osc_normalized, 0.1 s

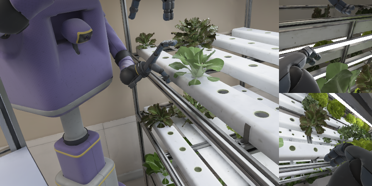R 568 -136 1514, -5 -4 -100, 100 -3 -5, 83, tips 17 -11 104, 26 92 107, 7 92 107. L 549 52 1327, 97 12 -20, -20 -4 -98, 83, tips 17 31 91, 26 -113 92, 7 -113 92. Camera 836 -659 1565, -48 78 -41, 87 48 -11

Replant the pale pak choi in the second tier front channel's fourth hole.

[0.000, 0.000, 0.000, 0.000, 0.000, 0.000, -1.00, 0.000, 0.000, 0.000, 0.000, 0.000, 0.000, 0.000, 0.000, 0.000, 0.026, 0.006, -0.006, 0.000, 0.000, 0.000, -1.00, 0.000, 0.000, 0.000, 0.000, 0.000, 0.000, 0.000, 0.000, 0.000]
